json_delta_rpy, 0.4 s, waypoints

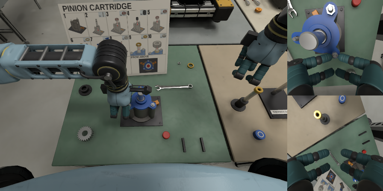R 371 -296 216, 1 1 -100, -86 51 0, 22, tips 19 -19 109, 19 19 109, -19 19 109, -19 -19 109. L 329 60 103, 0 0 -100, -100 10 0, 10, tips 19 13 109, 19 -13 109, -19 -9 108, -19 8 107. Base. Camera 119 -3 544, 49 -1 -87, -3 -100 0

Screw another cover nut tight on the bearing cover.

{"right": {"position": {"x": 0.2, "y": 0.0, "z": 0.0}, "thumb": {"thumb_x": 0.0, "thumb_y": 0.1, "thumb_z": 0.5}, "index": {"index_x": 0.0, "index_y": -0.1, "index_z": 0.1}, "middle": {"middle_x": 0.0, "middle_y": -0.1, "middle_z": 0.1}, "ring": {"ring_x": 0.0, "ring_y": 0.1, "ring_z": 0.1}}, "left": {"position": {"x": -16.6, "y": -7.4, "z": -0.6}, "rotation": {"roll": 0.1, "pitch": 0.0, "yaw": 59.1}, "grip": 0.12, "thumb": {"thumb_x": 0.0, "thumb_y": 1.2, "thumb_z": 0.0}, "index": {"index_x": 0.0, "index_y": -1.5, "index_z": 0.0}, "middle": {"middle_x": 0.0, "middle_y": -4.0, "middle_z": 1.0}, "ring": {"ring_x": 0.0, "ring_y": 5.0, "ring_z": 1.0}}}
